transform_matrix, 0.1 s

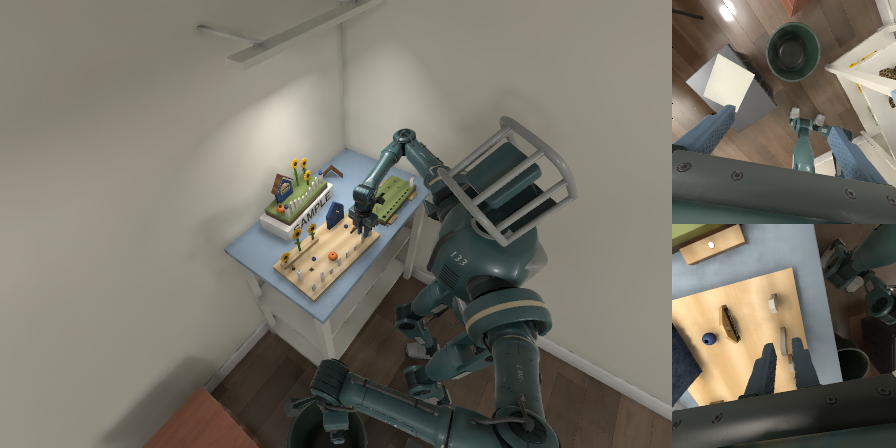R 318 -299 80, 0 1 -100, -69 73 0, 20. L 459 341 239, 0 0 -100, 0 -100 0, 110. Base. Camera 427 508 1060, 0 -66 -75, -100 7 -6
right matrix: -0.726 -0.688 0.002 0.318 -0.688 0.726 0.007 -0.299 -0.007 0.004 -1.000 0.080; gripper: 0.020
left matrix: 1.000 0.001 0.000 0.459 0.001 -1.000 0.000 0.341 0.000 0.000 -1.000 0.239; gripper: 0.110
base: 0.000 0.000 0.000

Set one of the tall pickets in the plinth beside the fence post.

right matrix: -0.723 -0.691 0.001 0.318 -0.691 0.723 0.004 -0.299 -0.004 0.002 -1.000 0.071
